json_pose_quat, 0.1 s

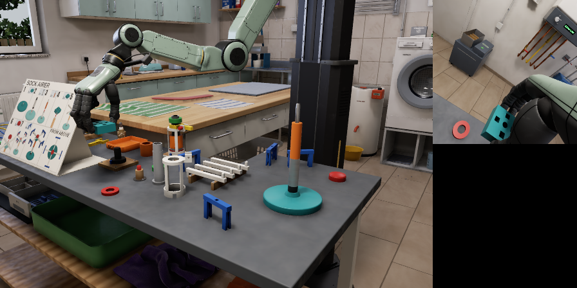R 742 53 184, 1 0 -100, 94 35 1, 51, tips 20 20 149, 30 90 150, 8 90 150, -14 51 68. Base. Camera 906 1022 402, -46 -84 -28, -88 48 0
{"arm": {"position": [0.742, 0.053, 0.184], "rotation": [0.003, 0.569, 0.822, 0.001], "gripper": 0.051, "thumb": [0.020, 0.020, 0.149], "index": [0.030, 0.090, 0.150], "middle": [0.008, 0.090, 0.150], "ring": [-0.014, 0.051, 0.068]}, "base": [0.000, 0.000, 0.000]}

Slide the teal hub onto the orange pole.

{"arm": {"position": [0.733, 0.091, 0.219], "rotation": [0.003, 0.518, 0.855, 0.002], "gripper": 0.036, "thumb": [0.021, 0.036, 0.146], "index": [0.030, 0.082, 0.149], "middle": [0.008, 0.081, 0.148], "ring": [-0.014, 0.050, 0.068]}}
